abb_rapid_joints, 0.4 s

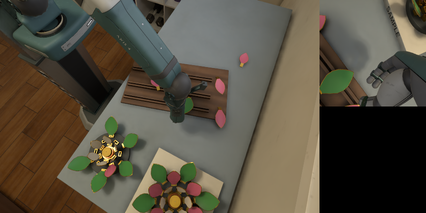R joints 6 54 82 45 57, 625 -23 101, -28 54 -80, 36 -71 -60, 28, tips 15 25 124, 21 68 126, 4 68 125. Torso joints 686. Base. Camera 701 -266 710, -21 32 -92, 89 46 -4
MoveAbsJ [6.0,53.6,81.6,45.2,56.8], vmax, fine, tool0;
g_MoveTo 27.9;
Set_thumb [14.8,25.2,124.1];
Set_index [20.7,67.8,125.5];
Set_middle [4.5,68.4,125.3];
Set_torso [686.0];
Set_base [0.0,0.0,0.0];

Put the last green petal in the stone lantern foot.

MoveAbsJ [5.1,59.8,73.7,46.2,78.3], vmax, fine, tool0;
g_MoveTo 28.1;
Set_thumb [14.9,25.0,124.1];
